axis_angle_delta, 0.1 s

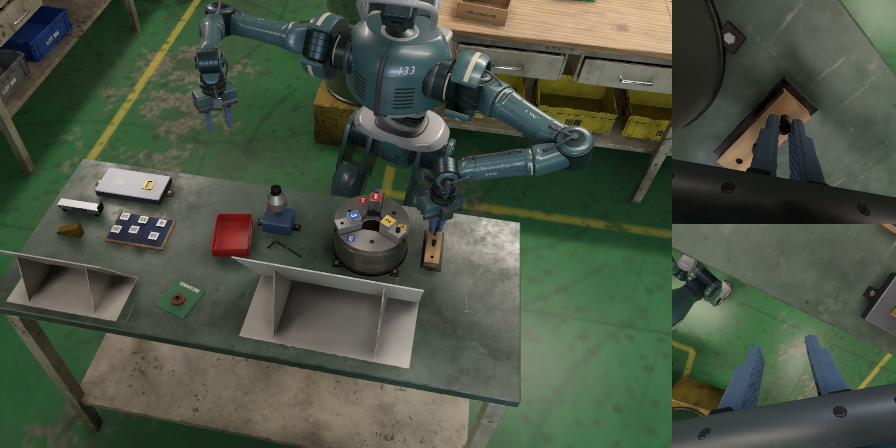R 350 -391 208, 1 0 -100, 81 -59 1, 42. L 301 252 53, 0 -1 -100, -72 70 0, 11. Base. Camera 1416 486 1326, -59 -29 -75, -44 90 1

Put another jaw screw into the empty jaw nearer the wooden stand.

right position: 0.0 0.0 0.0
left position: 0.0 0.0 3.2; gripper: 0.0
base: 0.0 0.0 0.0
